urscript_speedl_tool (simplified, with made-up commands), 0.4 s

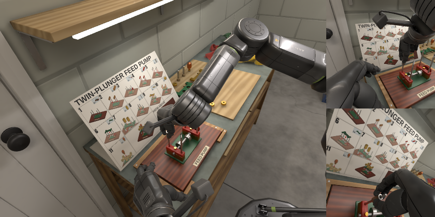R -22 473 420, -1 100 7, -45 -7 89, 4, tips 16 36 124, 24 55 125, 6 56 125, -10 43 56, -22 42 51. L -27 458 241, 29 79 54, 73 18 -66, 96, tips 15 12 123, 21 -106 124, 4 -106 125, -13 -107 122, -28 -104 102. Base. Camera 610, -5 65 75, 100 8 0

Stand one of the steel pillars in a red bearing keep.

right: speedl(in_tool([0.000, -0.006, 0.086, 0.00, 0.00, 0.00]), a=5)
right: rq_move(255)
right: set_thumb([0.000, 0.000, 0.000])
right: set_index([0.000, 0.000, 0.000])
right: set_middle([0.000, 0.000, 0.000])
right: set_ring([0.000, 0.000, 0.000])
right: set_little([0.000, 0.000, 0.000])
left: speedl(in_tool([0.000, 0.000, 0.000, 0.00, 0.00, 0.00]), a=5)
left: rq_move(0)
left: set_thumb([0.000, 0.000, 0.000])
left: set_index([0.000, 0.000, 0.000])
left: set_middle([0.000, 0.000, 0.000])
left: set_ring([0.000, 0.000, 0.000])
left: set_little([0.000, 0.000, 0.000])
set_base([0.000, 0.000, 0.000])
